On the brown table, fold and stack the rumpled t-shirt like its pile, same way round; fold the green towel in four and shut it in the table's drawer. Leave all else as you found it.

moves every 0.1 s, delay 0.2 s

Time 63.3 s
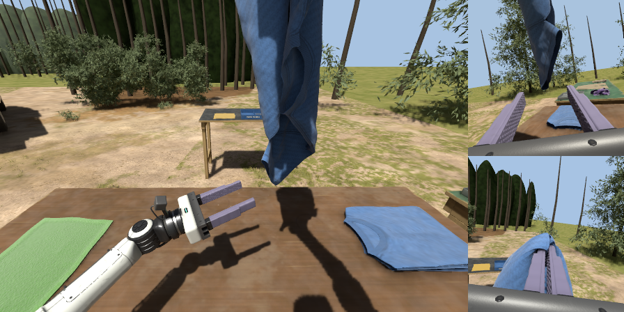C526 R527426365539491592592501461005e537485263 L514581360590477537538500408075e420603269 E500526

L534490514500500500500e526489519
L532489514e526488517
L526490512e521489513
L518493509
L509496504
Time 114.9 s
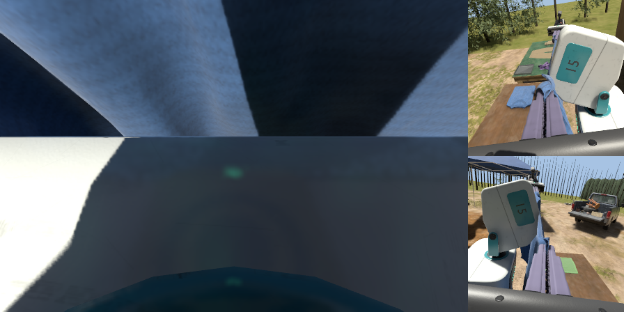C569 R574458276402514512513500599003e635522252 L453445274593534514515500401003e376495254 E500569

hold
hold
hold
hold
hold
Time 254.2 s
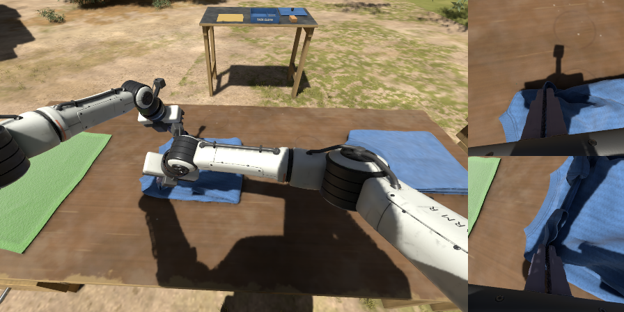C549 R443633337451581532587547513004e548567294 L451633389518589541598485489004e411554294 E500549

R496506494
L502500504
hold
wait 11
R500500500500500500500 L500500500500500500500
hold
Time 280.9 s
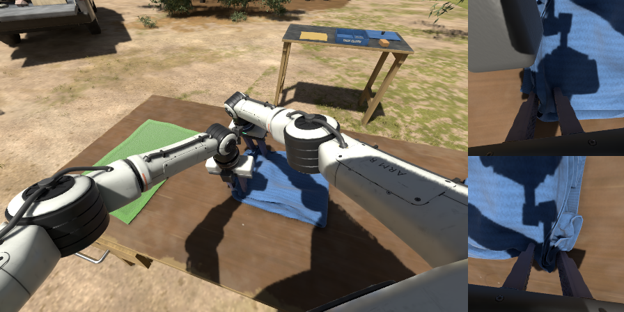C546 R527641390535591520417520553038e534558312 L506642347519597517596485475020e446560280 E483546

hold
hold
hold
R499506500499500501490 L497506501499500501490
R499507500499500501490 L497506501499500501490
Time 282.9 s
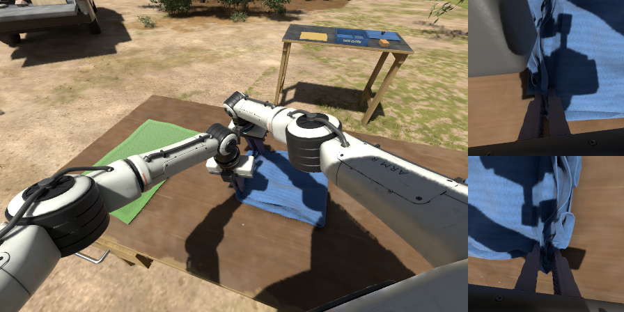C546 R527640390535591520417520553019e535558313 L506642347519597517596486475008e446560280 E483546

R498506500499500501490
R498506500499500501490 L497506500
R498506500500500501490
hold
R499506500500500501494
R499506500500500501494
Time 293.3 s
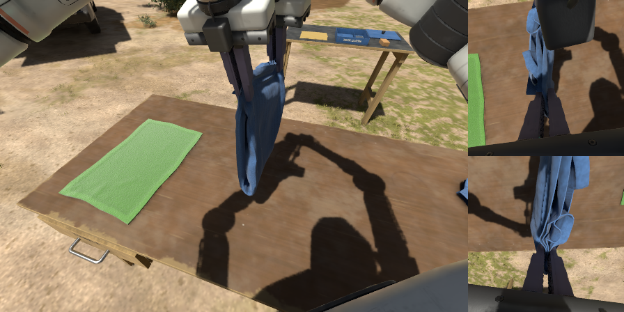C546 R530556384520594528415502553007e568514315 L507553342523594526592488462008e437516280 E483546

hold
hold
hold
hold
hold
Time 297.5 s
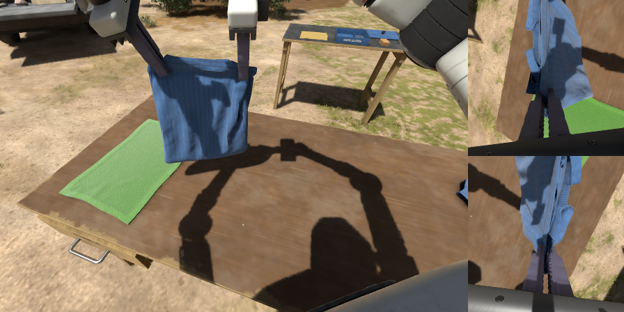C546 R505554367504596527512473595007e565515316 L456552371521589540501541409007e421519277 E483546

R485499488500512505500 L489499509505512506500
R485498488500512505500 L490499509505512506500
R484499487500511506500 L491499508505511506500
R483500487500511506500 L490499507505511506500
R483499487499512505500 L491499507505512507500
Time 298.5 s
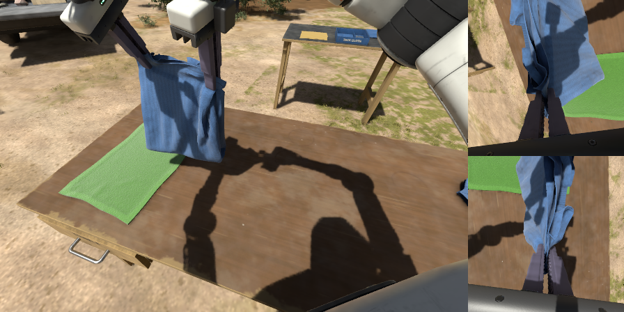C546 R486553353497596527557479579007e556514315 L446550379521586547452550428007e424519278 E483546

R481499488499511505500e489496498 L494499505505512507500
R481499488499511506500e490496498 L494499504505512507500
R480499489499511506500e488499498 L495499504505511506500
R484499491500510504500 L496499503504508505500
R489499493500507503500 L497499502503506504500
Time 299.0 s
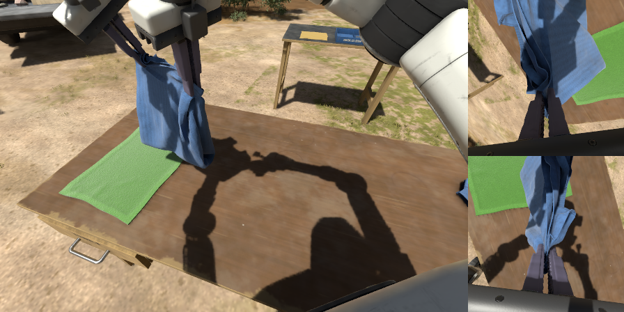C546 R475553347493596526575487565007e549513314 L443550382521584550431549446007e423519278 E483546

R495499496
hold
R500500500
hold
hold
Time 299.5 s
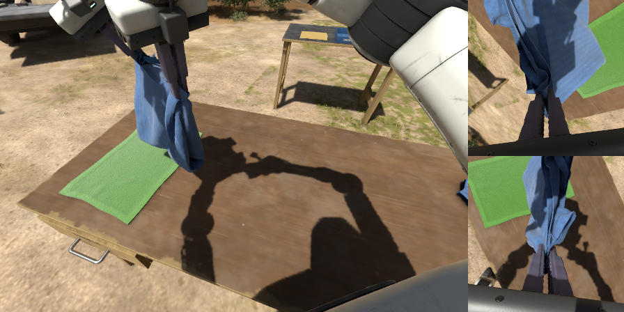C546 R472553345492596527579489561007e547513314 L442550382521584551427548451007e423519278 E483546

hold
hold
hold
hold
hold
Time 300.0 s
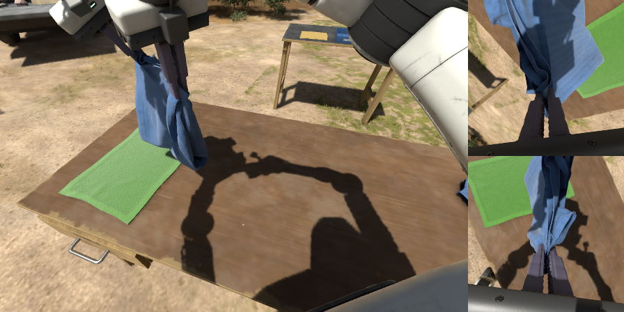C546 R472553345492596527579489561007e547513314 L442550382521584551427548451007e423519278 E483546

hold
hold
hold
hold
hold
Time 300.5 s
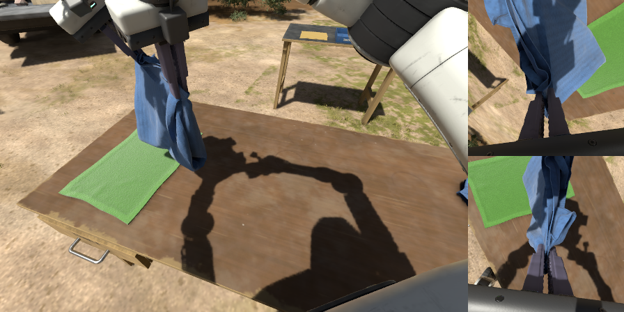C546 R472553345492596527579489561007e547513314 L442550382521584551427548451007e423519278 E483546

hold
hold
hold
hold
hold
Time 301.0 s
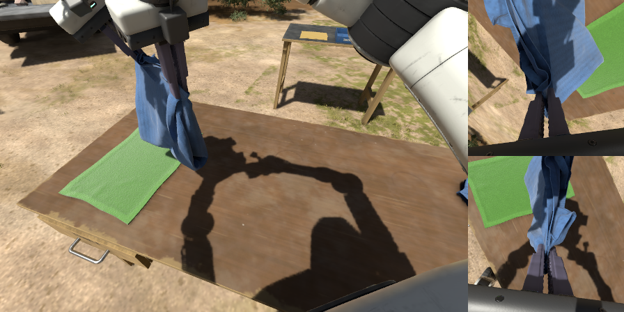C546 R472553345492596527579489561007e547513314 L442550382521584551427548451007e423519278 E483546

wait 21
E501499
E515497
E542492
E573487
E595483
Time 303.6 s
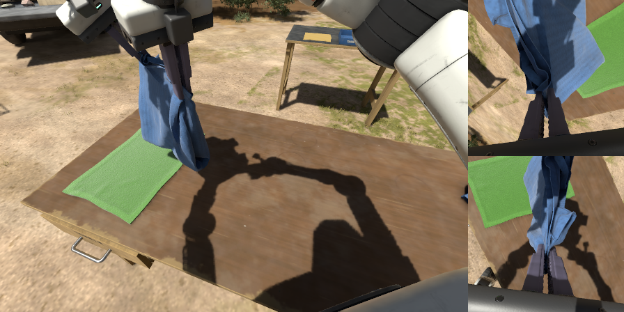C546 R480553346494596527582489556007e553513311 L452550385524584549424548456007e426519282 E486545

E599482
E583485
E551491
hold
hold
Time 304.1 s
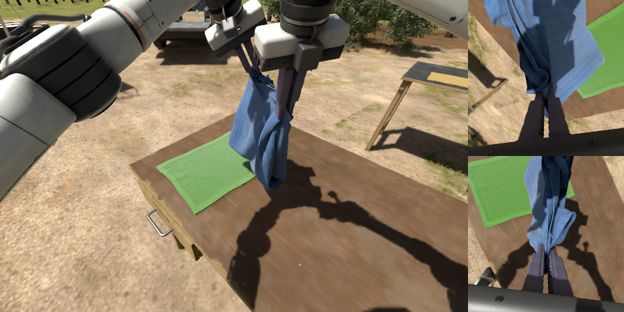C541 R534555343507596527599489514007e584515279 L527552390543584534412548494007e458521309 E513540

hold
hold
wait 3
B498500500
B490500500
B476500500
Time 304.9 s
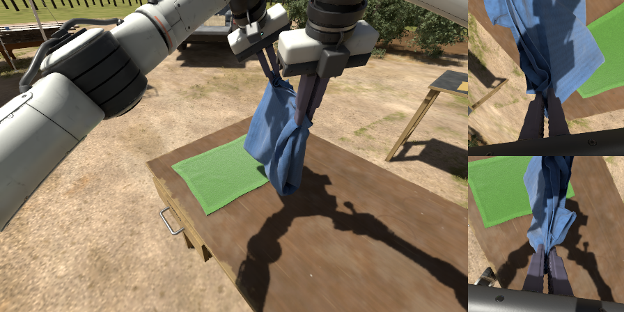C541 R537555342507596527599489511007e585515276 L531552389544584532412548496007e460521310 E514540

B461500501
B450500501
B445500501
B447500501
R500500500500501500500 B454500500
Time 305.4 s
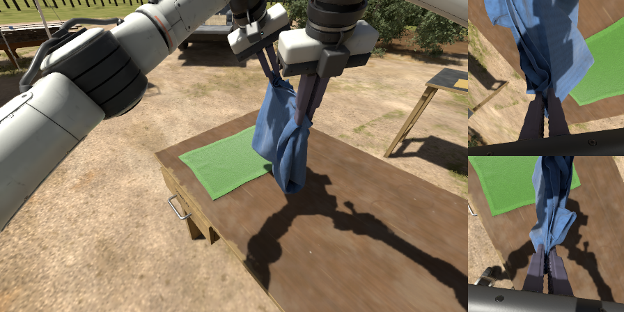C541 R537555342507596527599489511007e585515276 L531552389544584532412548496007e460521310 E514540

L500501502 B465500500
B480500500
hold
B502500496
B503500491
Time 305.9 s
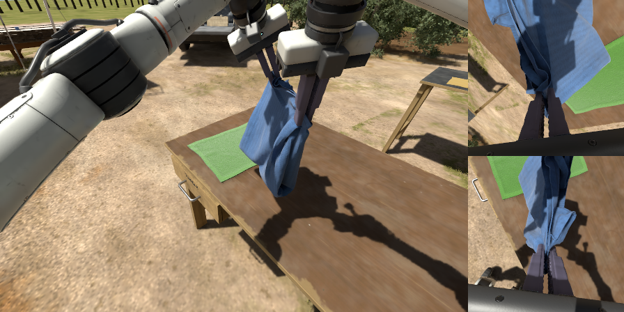C540 R537555342508596527599489510007e585515276 L531552389544584533412548496007e460521310 E514540

B501500485
B499500480
R501499499 L501499500 B499500475
B499500470
B500500466
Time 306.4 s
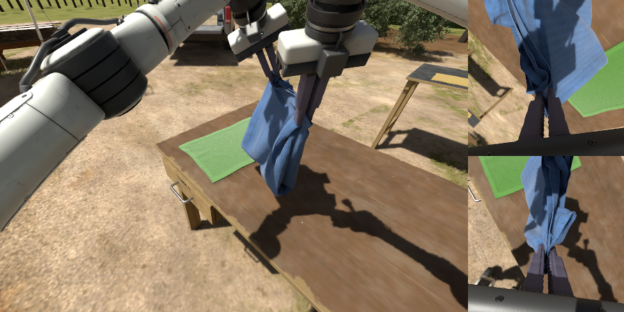C541 R537555342508596527599489510007e585515276 L531552389544584532412548496007e461521310 E514540

B500500461
L500499500 B500500456
L501500500 B500500452
B500500448
B500500444
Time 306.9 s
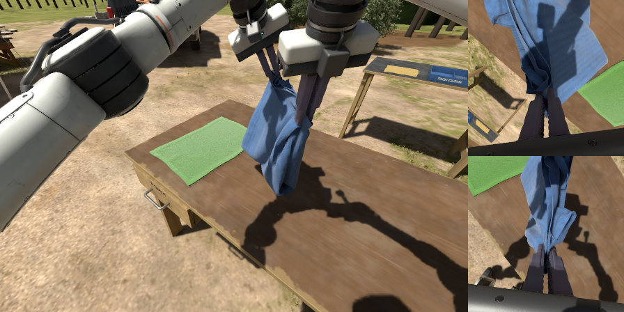C541 R538555342508596527599489510007e584515278 L532552389544584532412548496007e459521309 E514540

R501500499 B500500440
B500500437
L501499500 B500500433
B500500430
B500500428
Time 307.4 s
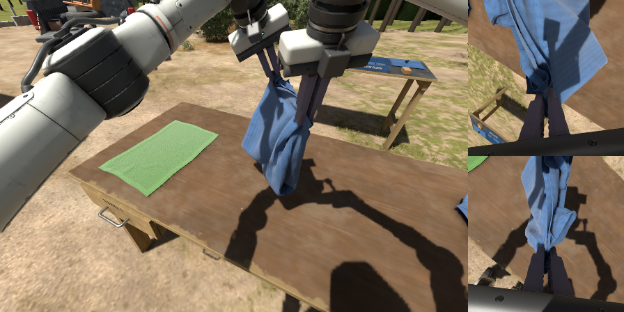C541 R538555341507596527599489510007e586515276 L532552389544584532412548496007e461521310 E514540

L500499500501501500500 B500500425
L500500500 B500500423
L501500500 B500500421
B500500419
B500500417
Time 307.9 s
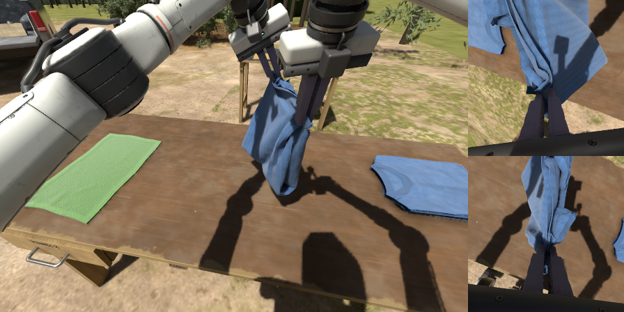C541 R538555341507596527599490510007e584515279 L532552389544584532412548497007e458521309 E514540

B500500417
B500500416
B500500416
B500500415
B500500416
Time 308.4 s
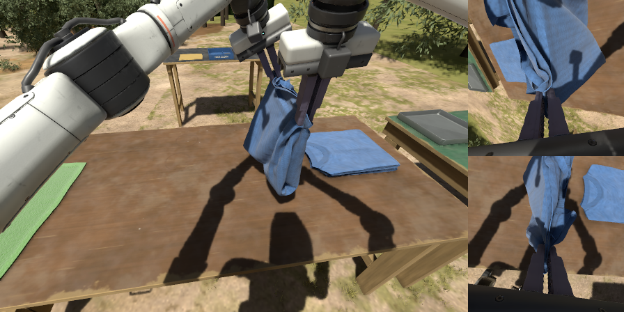C541 R538555341507596527599490510007e583515279 L532552389544584532412548497007e458521309 E514540

B500500416
B500500417
B500500418
B500500420
B500500422
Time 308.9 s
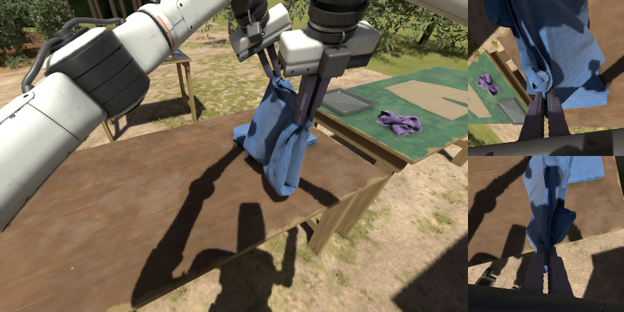C541 R538555341507596527599490510007e586515276 L532552389544584532412547497007e461521310 E514540

B500500424
B500500426
L500499500500500500500 B500500429
B500500432
B500500435
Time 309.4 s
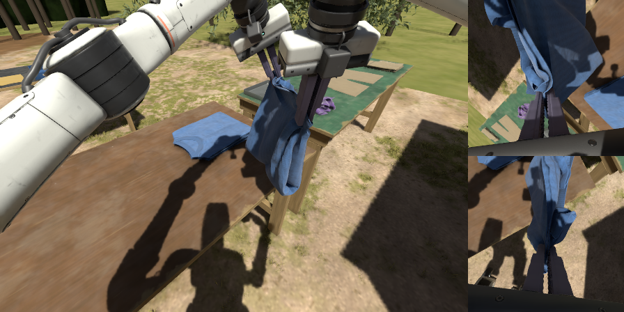C541 R538555341507596527599490510007e584515278 L532552389544584532412547497007e459521309 E514540

L499500501 B500500438
B500500441
B500500445
B500500450
R499499500 B500500455
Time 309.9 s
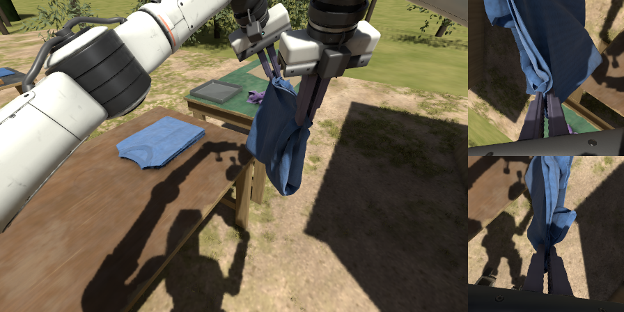C541 R538555341507596527599490510007e586515276 L532552389544584532412547497007e462521310 E514540

B500500459
L499499500 B500500463
B500500467
L499500501 B500500472
B500500478
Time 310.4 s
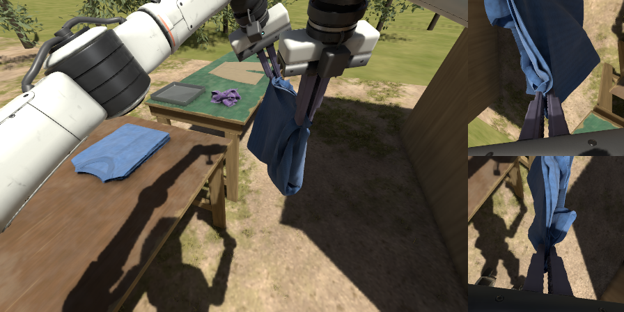C541 R538555342507596527599490510007e585515276 L532552389544584532412547497007e461521310 E514540

R499500500 B500500483
L499499500 B500500488
B500500493
hold
L499500501
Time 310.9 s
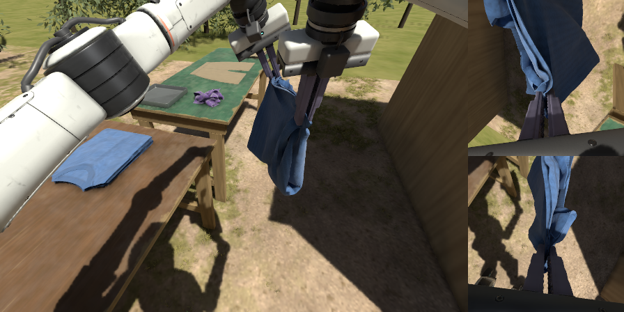C541 R537555342507596527599490510007e585515276 L531552389544584532412547497007e461521310 E514540

hold
hold
hold
L500500500
hold
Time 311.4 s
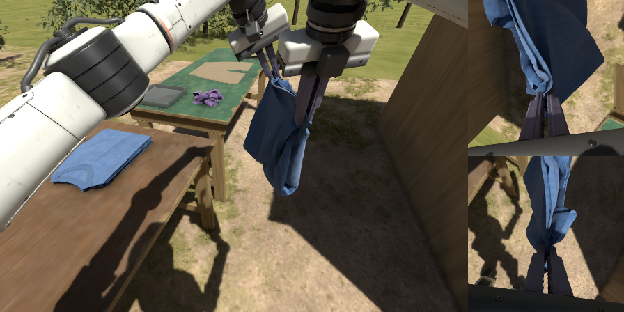C541 R537555342508596527599489510007e585515276 L531552389544584532412547497007e461521310 E514540

hold
hold
B505500500
B514500500
B523500500
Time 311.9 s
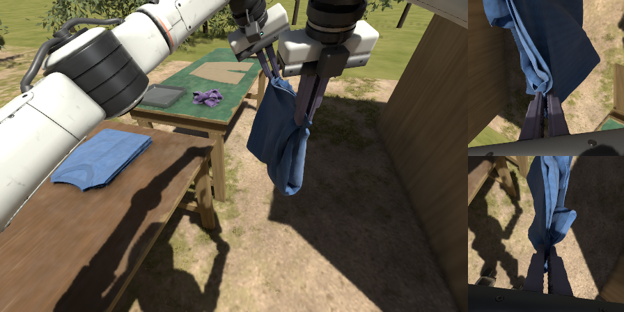C540 R537555342508596527599489510007e585515277 L531552389544584532412548497007e461521310 E514540

B531500500
B539500500
B547500500
B553500500
B558500500
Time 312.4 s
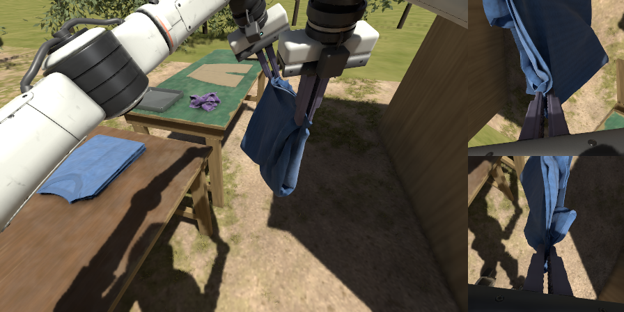C540 R537555342508596527599489510007e585515277 L531552389544584532412548497007e461521311 E514540

B562500500
R500500500 B565500500
B567500501
B568500501
B568500500
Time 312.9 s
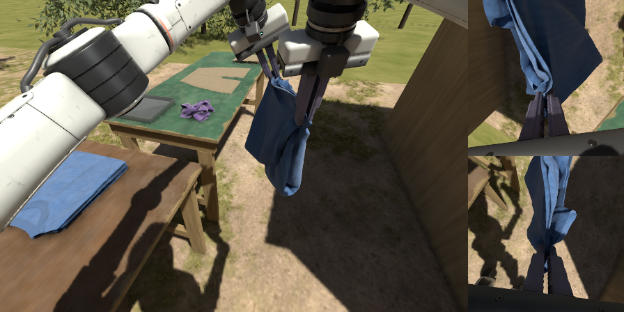C541 R537555342508596527599489510007e585515276 L531552389544584532412547497007e461521310 E514540

B566500500
B563500500
B559500500
B555500500
B549500500
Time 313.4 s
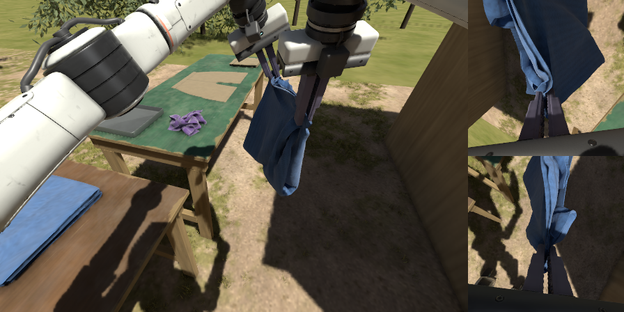C541 R537555342508596526599489510007e585515276 L531552389544584532412547497007e461521310 E514540

B542500500
B534500500
B526500500
B517500500
B508500500
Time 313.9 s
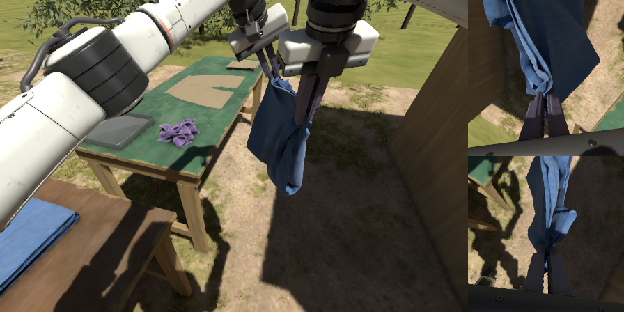C541 R537555342507596526599490510007e585515275 L531552389544584532412547497007e460521309 E514540

B503500502
B502500508
B504500517
B506500526
R499500501 L498500501 B509500533
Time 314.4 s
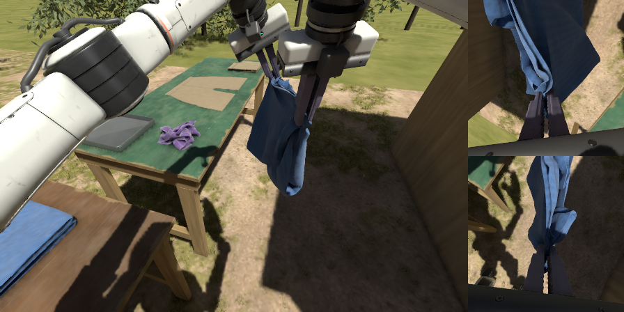C541 R537555342507596527599490510007e586515275 L531552389544584532412547497007e462521310 E514540

B511501541
R499500500 L499500501 B512501548
B514501554
L499500500 B515500560
B517501566
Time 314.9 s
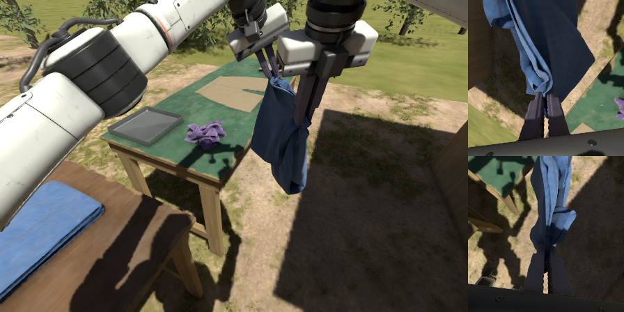C541 R537555342508596527599489510007e586515273 L531552389544584532412547497007e462521310 E514540

R499500500 B518501570
B518501574
B519501577
L499499500 B520502579
R499499500 B520502580
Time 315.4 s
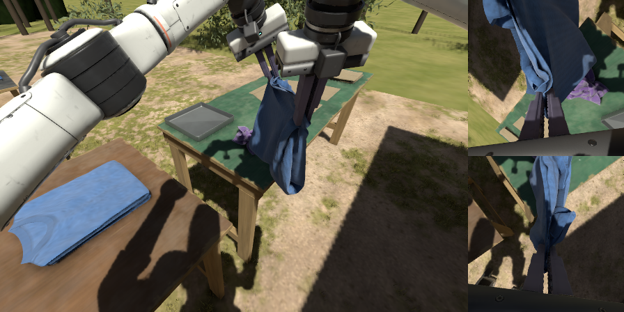C541 R537555342508596526599489510007e586515273 L531552389544584532412548497007e462521310 E514540

L499500501500499500500 B520502580
L500499499 B520501580
B519501578
B519501576
B518501573
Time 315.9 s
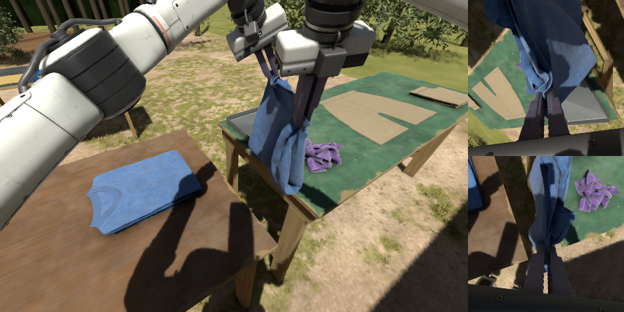C541 R537555342508596526599489510007e584515276 L530552389544584532412548496007e459521310 E514540

B517501570
B516501565
B515501559
R501500499 B514501553
L501500500 B512501546
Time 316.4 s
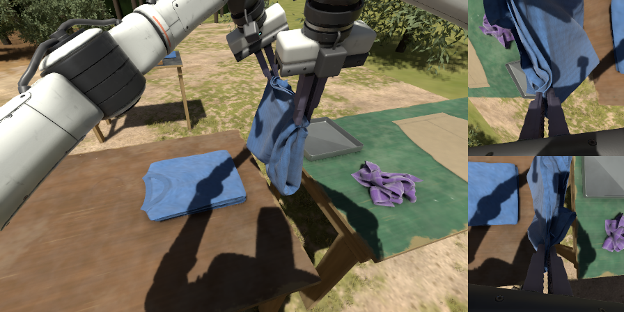C541 R537555342508596526599489510007e584515276 L530552389544584532412548496007e460521310 E514540

L501500500500500500500 B510500539
R501499499 L501499499 B508500532
B506500524
L501499500 B504500516
R501499499 B502500508
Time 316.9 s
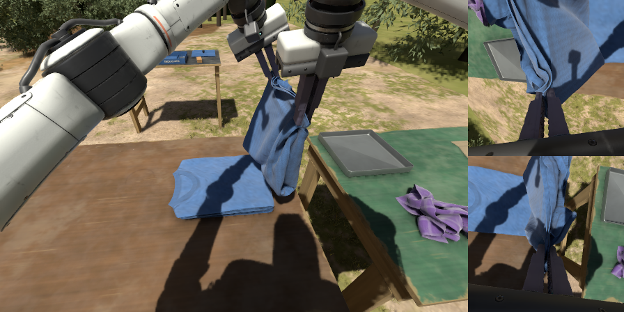C541 R537555342508596526599489510007e585515275 L531552389544584532412548497007e461521310 E514540

B506500502
L501500500 B516500500
B524500500
B522500500
R500501501
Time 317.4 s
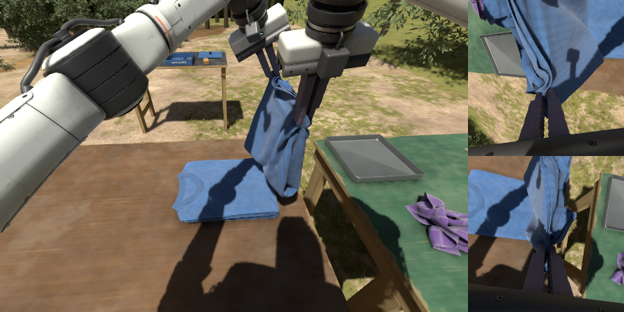C540 R537555342508596527599489510007e585515276 L531552389544584532412548497007e461521310 E514540

hold
L499495495501500500500
hold
hold
hold
